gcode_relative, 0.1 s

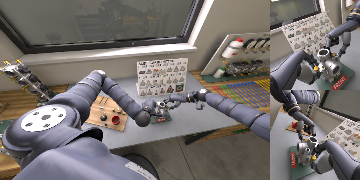R 521 26 84, -27 22 -94, -3 97 24, 18, tips 15 31 123, 24 65 126, 6 62 125, -10 41 56, -22 41 51. L 452 102 85, 36 -20 -91, -86 -45 -23, 17, tips 18 -30 124, 24 -62 125, 6 -61 123, -10 -43 56, -22 -42 51. Base. Head 32 48. Camera 117 42 633, 56 36 -74, 54 -84 0

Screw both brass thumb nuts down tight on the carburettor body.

T1 G91 G1 X0.0 Y0.0 Z0.0 A0.0 B-0.1 C1.0 S17.5
T1 M100 (ring) 0.1 -0.5 2.6
T2 G91 G1 X0.0 Y0.0 Z0.0 A0.1 B0.1 C1.1 S13.5
